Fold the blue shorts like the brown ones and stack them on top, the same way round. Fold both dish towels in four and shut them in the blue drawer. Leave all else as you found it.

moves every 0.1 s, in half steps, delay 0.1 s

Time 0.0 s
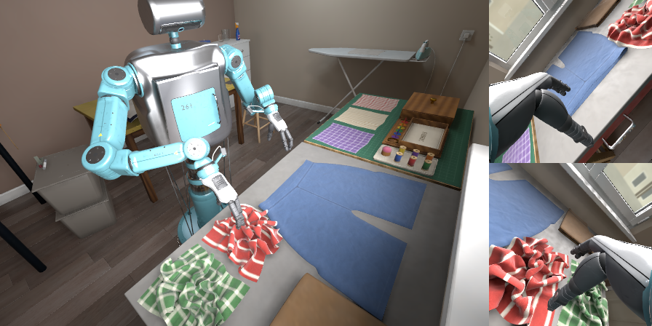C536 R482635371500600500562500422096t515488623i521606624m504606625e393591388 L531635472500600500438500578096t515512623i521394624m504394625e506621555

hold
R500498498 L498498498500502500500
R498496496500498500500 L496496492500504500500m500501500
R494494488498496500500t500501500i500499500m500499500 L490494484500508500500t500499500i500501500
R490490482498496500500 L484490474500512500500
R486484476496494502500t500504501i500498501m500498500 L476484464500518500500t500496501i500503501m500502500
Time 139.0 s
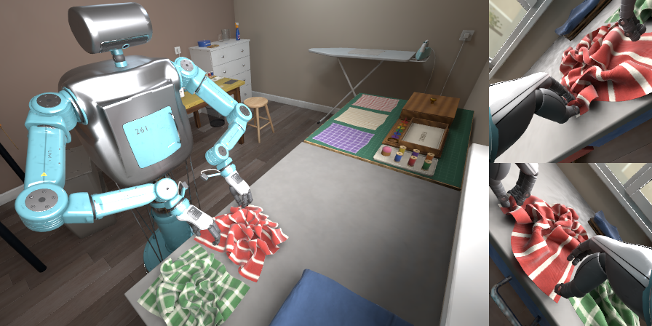C536 R459664371502600499591498458056t515511624i521582625m504583625e377593343 L489666409503600497420505560000t517458623i521445625m503451623e489611496

R500512500
hold
R500504500 Lm500509495
Lm499509495
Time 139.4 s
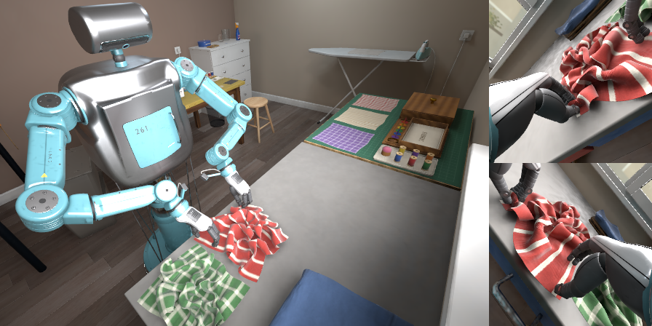C536 R458666371502600499591498458057t515511624i521582625m504583625e377594343 L489666410504600497420505560000t518458623i522445625m506451623e489611496

hold
Rt500499500
hold
hold
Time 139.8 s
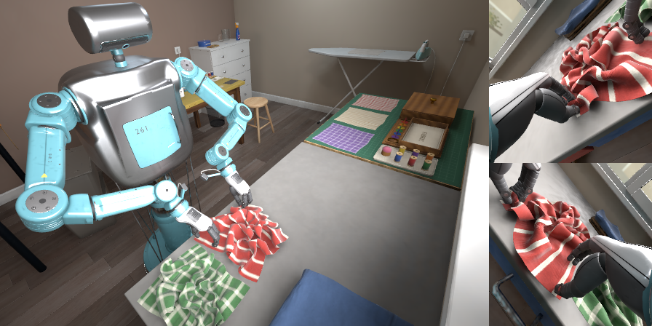C536 R458666371502600499591498458057t515511624i521582625m504583625e377594343 L489666409504600497420504560000t518458623i522445625m504451623e489611496

hold
R500504500
R500506500
R500508500t500498501
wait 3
R498508498
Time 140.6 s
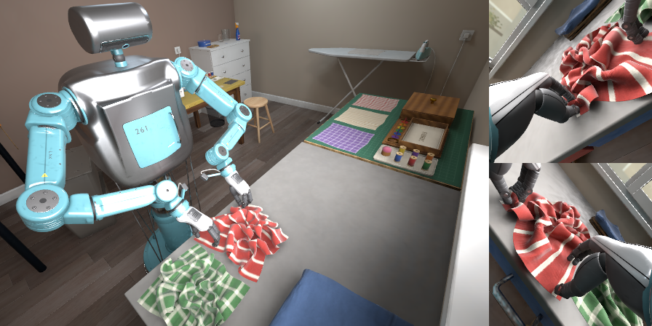C536 R458666372502600499591498458057t515511625i521582625m504583625e377594343 L489666409504600497420505560000t518458623i522445625m504452623e489611496

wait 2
Rt501501499i500499500m500499500
R498508500498500498500t501504499i500496500m500498500
Rt500500499i500499500m500499500
Rt500504500i500497500m500499500
Rt501516499i500491499m500495499
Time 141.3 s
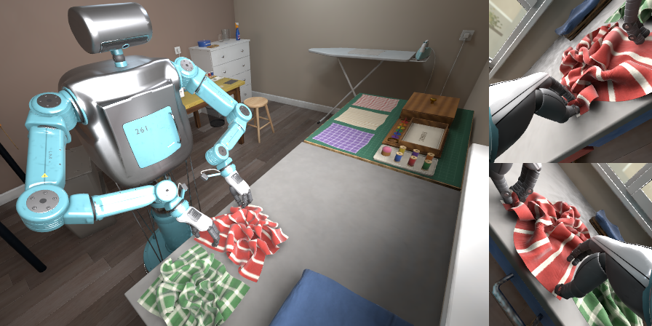C536 R458666372502600499591498459055t515511624i521580625m504582625e377594343 L489666409504600497420505560000t518458623i522445625m504451623e489611496

Rt501504500i500498500m500497500
Rt501514499i500493499m500495499
Rt501498501i500503501m500500501
R500508498t500499501i500501501
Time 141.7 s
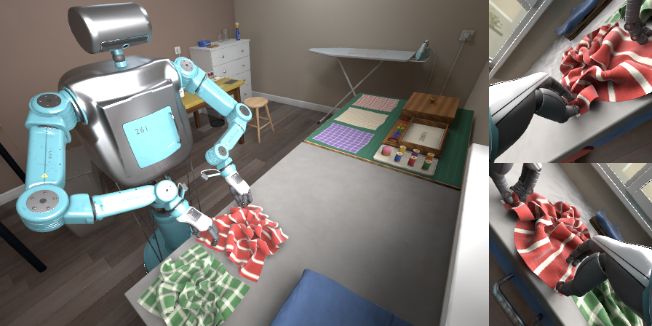C536 R458666372502600499591498459045t515517624i521575625m504578625e377594343 L489666409504600497420505560000t518458623i522445625m504452623e489611496

Rt500499501m500499501
Rt500501500i500499500m500497500
Rt501505499i500496499m500498499
R498508498t501500500i500499500m500499500
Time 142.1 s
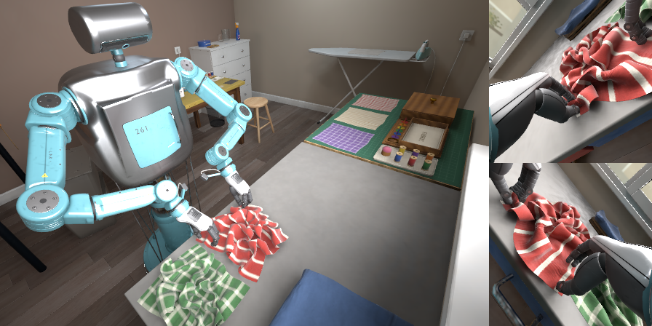C536 R458666372502600499591498459044t515517624i521576626m504577626e377594343 L489666409504600497420505560000t518458623i522445625m504452623e489611496

Rt501505500i500497500m500498500
Rt501515498i499491499m500495499
Rt500502500i500497500m500497500
hold
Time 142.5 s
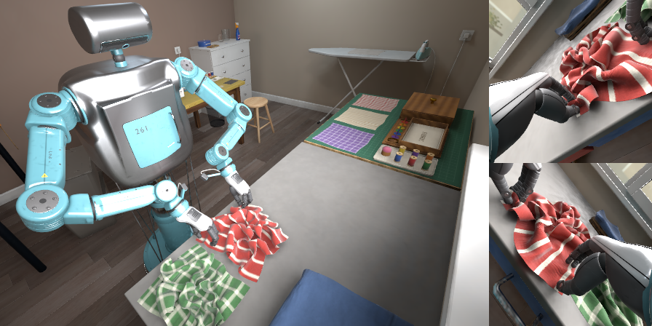C536 R458666372502600499591498459038t515520624i521572625m504574625e377594343 L489666409504600497420505560000t518458623i522445625m504451623e489611496

Rt501510498i500493498m500495499
R500508498498500498500t502526492i499482494m500490497
Rt504538484i499474490m500486495
Rt504532486i499479492m500488496
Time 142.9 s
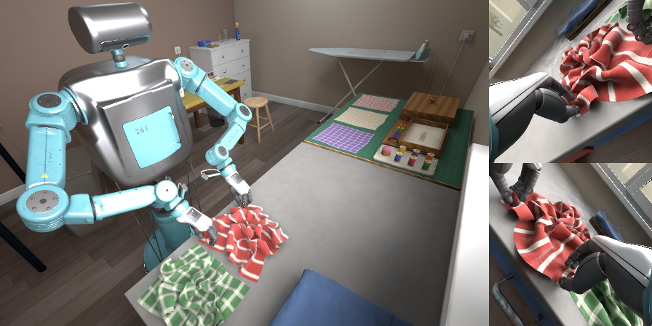C536 R458666372503600499591497459019t516532622i521563623m504568624e377594343 L489666409504600497420505560000t518458623i522445625m504452623e489611496

Rt502519491i500486495m500492498
R500504500t502518492
R500508500t502516493i500486496m500497501
R500508500500502498500t502513495i499487496
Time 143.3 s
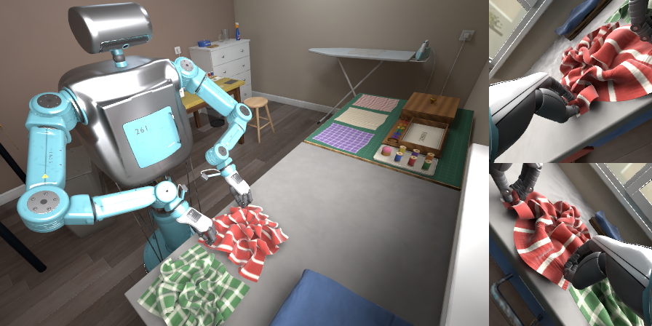C536 R458667371503600498591496459000t516544619i521557622m504557621e377595344 L489666409504600497420505560000t518458623i522445625m504452623e489611496

Rt501509497i499489497m500498501
Rt501507499i500491498
Rt501504500i500493499m500500501
Rt501508498i499490498m501498501
Rt501507498
